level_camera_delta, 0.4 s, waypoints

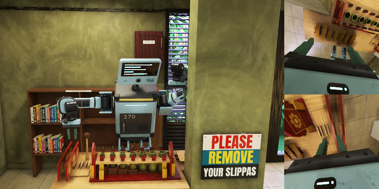R -465 560 1589, 1 100 0, -100 1 -7, 30. L 239 304 1679, 0 100 0, -100 0 -7, 110. Base. Camera 1538, 0 17 99, 100 -1 0

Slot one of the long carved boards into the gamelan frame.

R491503503500500500500 L500499501 B500500500
